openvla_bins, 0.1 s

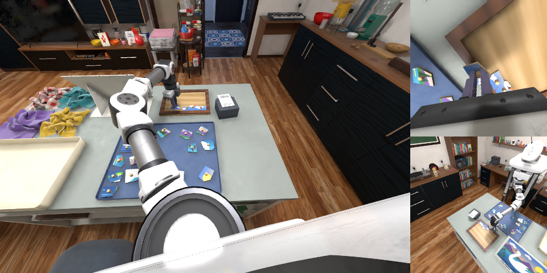R -182 -190 824, 0 61 79, 29 -76 58, 10. Base. Camera 611, 0 -60 -80

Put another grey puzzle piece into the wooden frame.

129 128 134 128 125 126 1 128 128 128
